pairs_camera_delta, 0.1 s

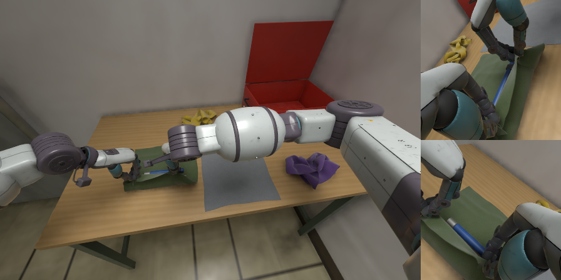R -142 117 631, -5 77 63, -40 -60 70, 0, tips 22 53 151, 31 70 154, 7 66 153. L -301 139 616, -2 72 69, -60 55 -59, 0, tips 19 -55 151, 30 -67 154, 5 -68 153. Base. Head -12 45. Camera 1421, 0 -71 -71

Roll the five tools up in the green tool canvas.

R: position x=+0 y=+0 z=+0 rotation rx=+0.1 ry=+0.1 rz=+0.0 thumb thumb_x=+3 thumb_y=+21 thumb_z=-9 index index_x=-2 index_y=-17 index_z=-7 middle middle_x=+0 middle_y=-5 middle_z=-3 | L: position x=-1 y=+0 z=+0 rotation rx=+0.0 ry=-0.1 rz=+0.0 grip=+1 thumb thumb_x=+5 thumb_y=-22 thumb_z=-10 index index_x=-1 index_y=+16 index_z=-7 middle middle_x=+1 middle_y=+7 middle_z=-4 | base forward=+0 left=+0 turn_left=+0.0
